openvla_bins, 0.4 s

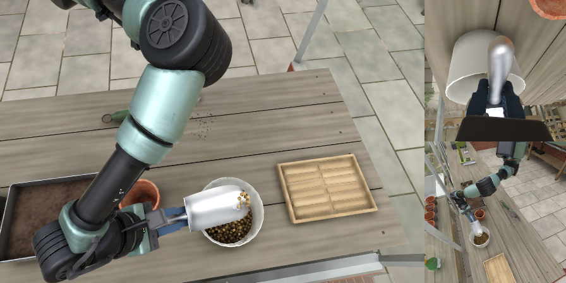R -62 160 522, 54 9 84, -24 -94 25, 17. Camera 693, 2 -44 -90

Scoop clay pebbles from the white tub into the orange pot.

128 128 135 137 165 119 0
